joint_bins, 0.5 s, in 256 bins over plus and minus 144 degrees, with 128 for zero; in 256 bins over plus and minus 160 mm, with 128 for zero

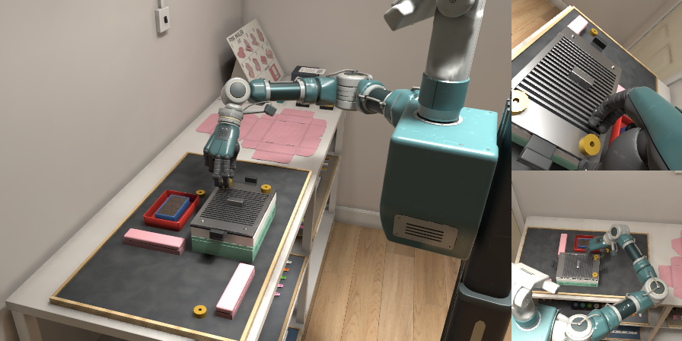R joints 77 50 -78 88 113 -74 -62, 532 -136 114, -1 -1 -100, -10 99 -1, 40, tips 14 19 125, 24 74 125, 6 74 125, -10 41 65, -21 39 59. Torso joints 652. Base. Camera 20 855 743, 35 -81 -48, -91 -41 2

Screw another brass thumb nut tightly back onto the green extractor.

133 113 122 111 128 99 82 59 129 136 128 127 121 128 129 120 128 128 128 129 128 128 128 129 128 128 128
